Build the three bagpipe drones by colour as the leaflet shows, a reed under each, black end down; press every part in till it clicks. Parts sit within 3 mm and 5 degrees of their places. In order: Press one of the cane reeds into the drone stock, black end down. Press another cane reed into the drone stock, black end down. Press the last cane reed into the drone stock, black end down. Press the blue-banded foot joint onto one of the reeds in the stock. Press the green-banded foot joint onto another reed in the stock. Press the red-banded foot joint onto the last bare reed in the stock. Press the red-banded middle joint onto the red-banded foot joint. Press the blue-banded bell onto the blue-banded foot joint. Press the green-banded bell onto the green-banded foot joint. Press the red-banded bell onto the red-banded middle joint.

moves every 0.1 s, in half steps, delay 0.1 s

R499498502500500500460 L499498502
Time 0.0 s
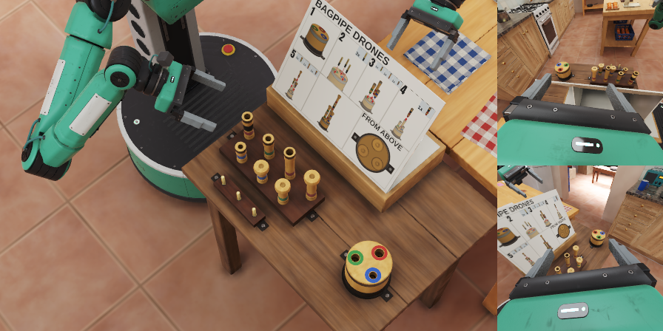C563 R465884476588541478486478404110e358931474 L571894511447542426429526566110e576928621

R498514499502502501460
R497538497505504504460
R493566494508504507460
R490590491510506509466
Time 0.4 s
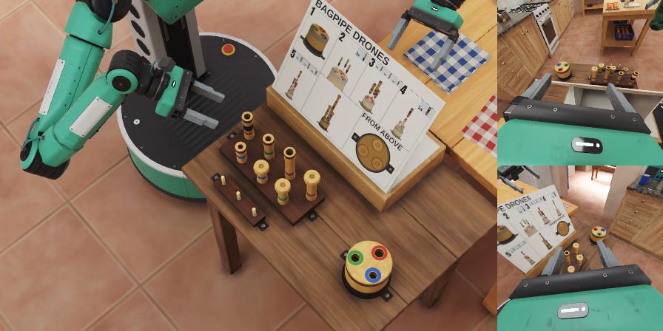C563 R465890475587544477485480403055e356933476 L571894511447542426429526566110e576928621

R490602491512508510500
R490606493512510510500
R488604498512510510500
R487606502511508512500e476546553
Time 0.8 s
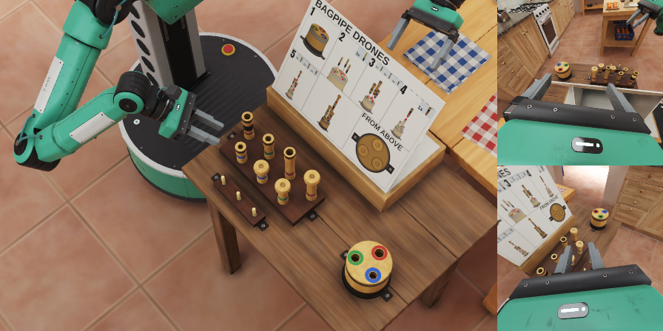C563 R463912473582552476480488403032e348943486 L571894511447542426429526566110e576928621

R485604508511508512500
R483604514511508512500
R482602520512508510500
R483602522512508510500
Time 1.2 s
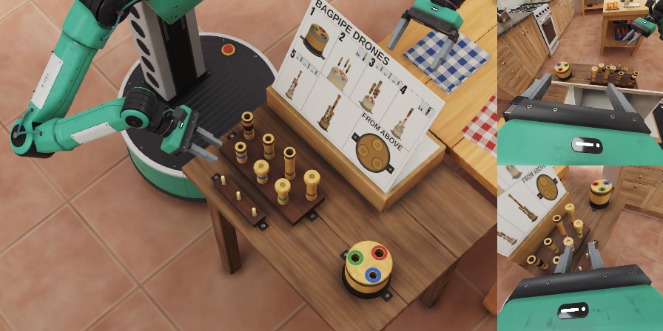C563 R459939475576561477474495403032e340955502 L571894511447542426429526566110e576928621

R488598519510508509500
R495592515507506506500
R501578511505504506500
R505562506503502503500
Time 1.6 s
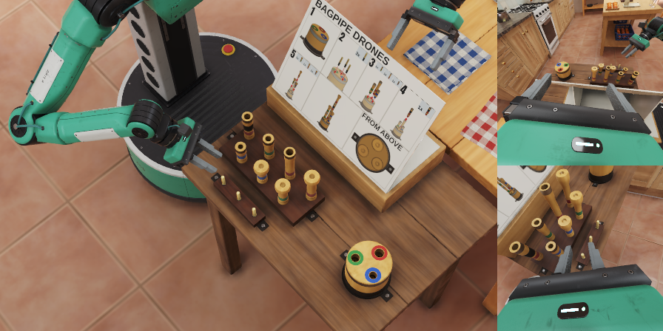C563 R458957478572566477471499404032e337960511 L571894511447542426429526566110e576928621

R506544502
R504528501
R502512501
R502502501
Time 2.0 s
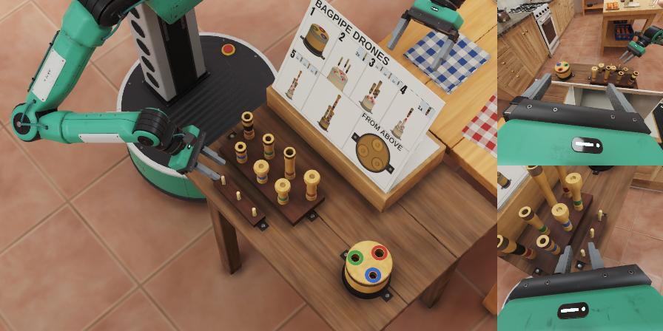C563 R459966478571567478470500405032e337963517 L571894511447542426429526566110e576928621

hold
hold
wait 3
R497496503
hold
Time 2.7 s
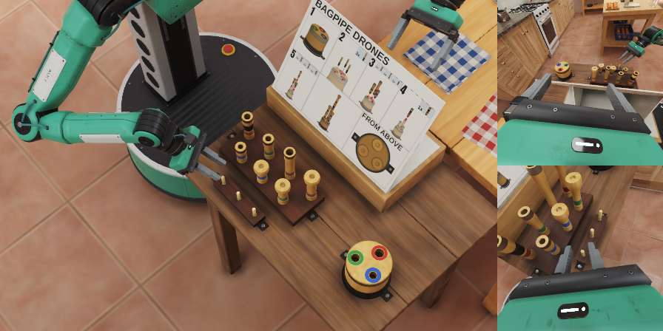C563 R460966478571567478470500405032e337963517 L571894511447542426429526566110e576928621

hold
hold
R504514499500500500494
R507530498
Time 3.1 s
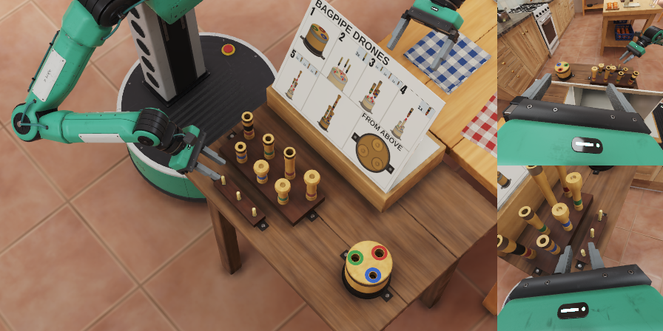C563 R459966478571567478470500405032e337963517 L571894511447542426429526566110e576928621

R507536496
R507536498
R507528498
R504520499501500502500
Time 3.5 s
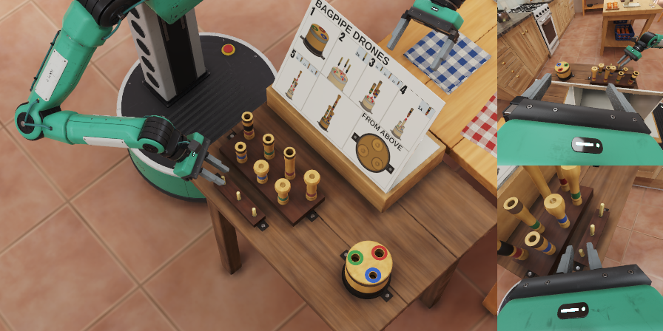C563 R461974477571567478470500405026e338966519 L571894511447542426429526566110e576928621

R502510501
hold
hold
R499496502498500499474
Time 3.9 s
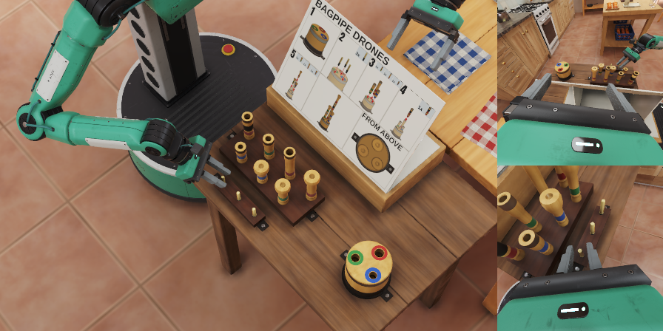C563 R462976477570568478470500405026e339966520 L571894511447542426429526566110e576928621

hold
hold
hold
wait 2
R499478502
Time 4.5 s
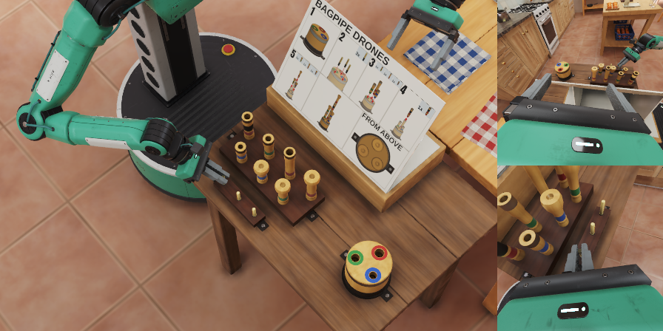C563 R462976477571567478470500405007e339966520 L571894511447542426429526566110e576928621

R500454500
R508438494
R522432484
R547434470
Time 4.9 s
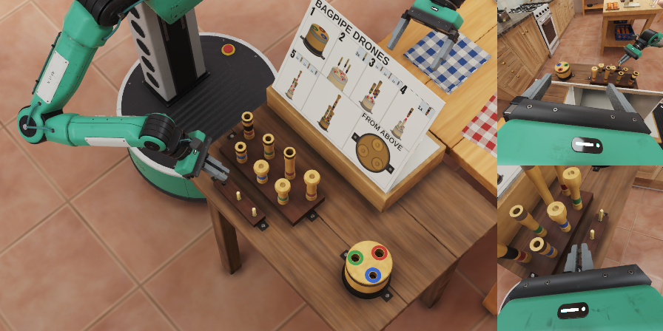C563 R463968476571567478470500405007e341965515 L571894511447542426429526566110e576928621

R565440457501500498500
R576450450
R579458446
R581464445500500500500
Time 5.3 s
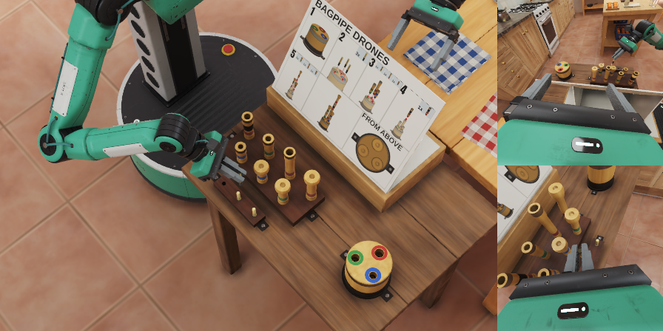C563 R476955467571567478470500405007e359965500 L571894511447542426429526566110e576928621

R581470445e606494455
R583472446e601490464
R584472444e598482467
R582472443e595476468
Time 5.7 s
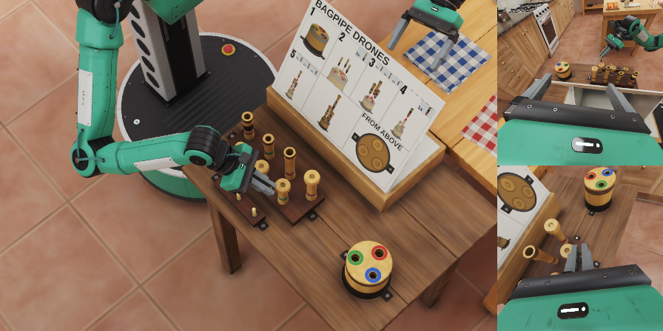C563 R494949454570567478470501405007e381963489 L571894511447542426429526566110e576928621

R584474444e592472471
R586478444e593468476
R585482446e591466481
R586488449e589464487
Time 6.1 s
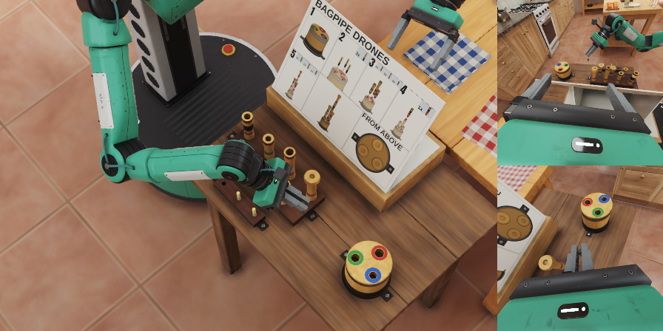C563 R513943441570567478470501405007e402956483 L571894511447542426429526566110e576928621

R590494450e590462492
R592504452e589460495
R590512456498498499500e587458501
R587518461e583458508
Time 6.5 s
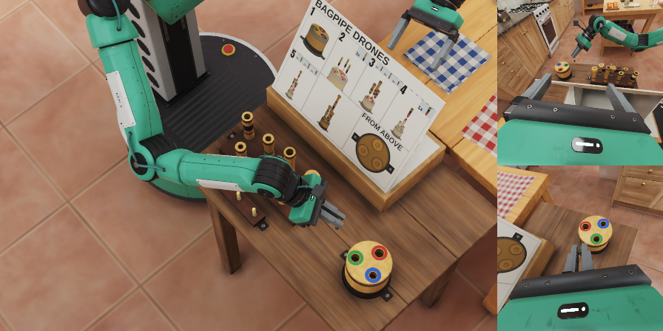C563 R533942430570567478470501405007e421947480 L571894511447542426429526565110e576928621

R579524467
R564524475
R549522483
R532518491
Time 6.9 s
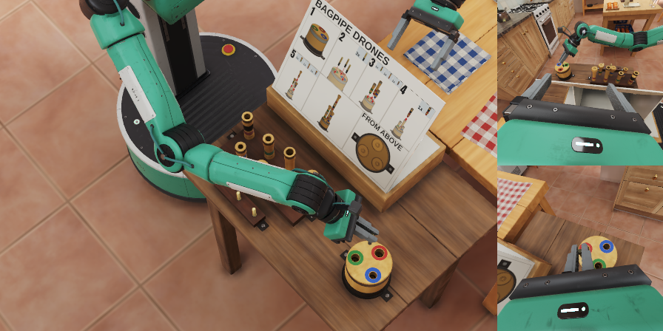C563 R552946422571567478470500404007e440936482 L572894511447542426429526566110e576928621

R516514494
R505506497
hold
hold
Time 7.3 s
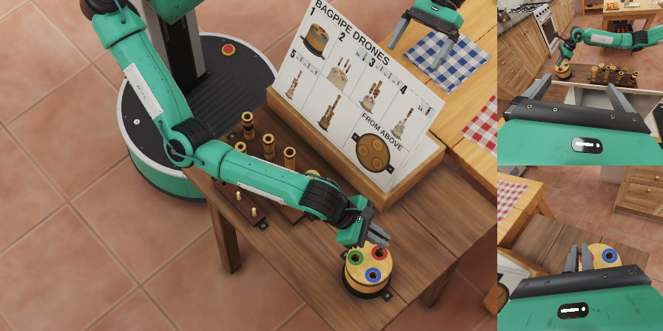C563 R556949420571567478470500405007e442935483 L572894511447542426429526566110e576928621

hold
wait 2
R496500501
hold
hold
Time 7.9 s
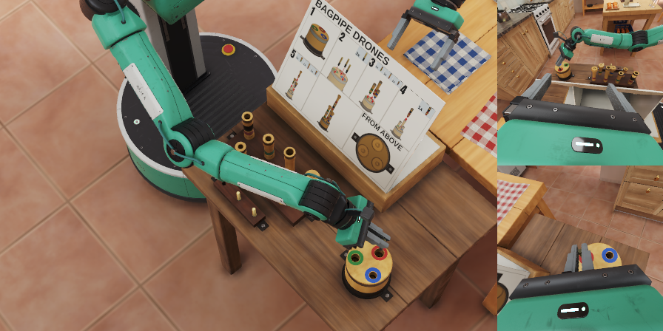C563 R556949420571567478470500405007e442936483 L572894511447542426429526566110e576928621

hold
R495496494502502501500
R493498488
R494508492
R494518498
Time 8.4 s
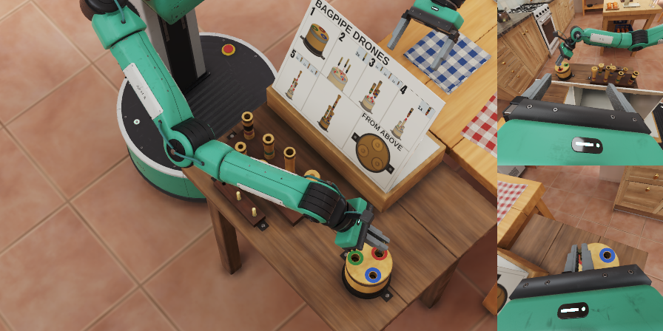C563 R555949418570567478469501405007e442934482 L572894511447542426429526566110e576928621

R496526501
R498530501
R499530502
R498528501
